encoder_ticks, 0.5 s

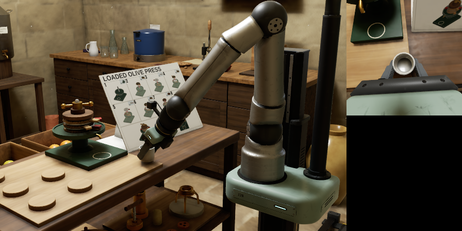R joints 140 -18 99 142 135 -17 96, 285 -300 43, -1 -61 -80, -100 1 0, 49. Torso joints 410. Base. Camera 1259 577 548, -76 -59 -28, -62 79 -1
3636,1846,3176,3662,3582,1854,3139,49,410,0,0,2048

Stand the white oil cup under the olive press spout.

3517,1924,3076,3594,3603,1733,3074,39,410,0,0,2048
